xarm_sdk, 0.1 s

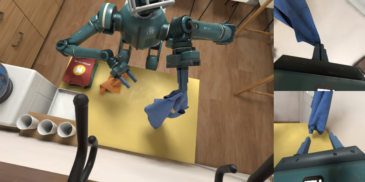R 422 20 1001, 54 81 -25, 79 -38 48, 62. L 518 220 1302, 86 27 -42, 21 57 80, 2. Base. Camera 741 70 1796, -33 -1 -94, -21 98 6
right.set_servo_cartesian([422.2, 20.3, 1001.5, 116.8, -57.1, 123.5])
right.set_gripper_position(481)
left.set_servo_cartesian([518.3, 220.3, 1302.1, 118.1, 25.5, 120.5])
left.set_gripper_position(16)
base.move(0.0, 0.0, 0.0)

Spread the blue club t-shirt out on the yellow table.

right.set_servo_cartesian([425.0, 29.6, 1000.0, 121.5, -60.3, 116.5])
left.set_servo_cartesian([520.7, 220.9, 1300.1, 118.1, 25.5, 123.1])
left.set_gripper_position(14)
base.move(-0.1, -0.2, 0.0)
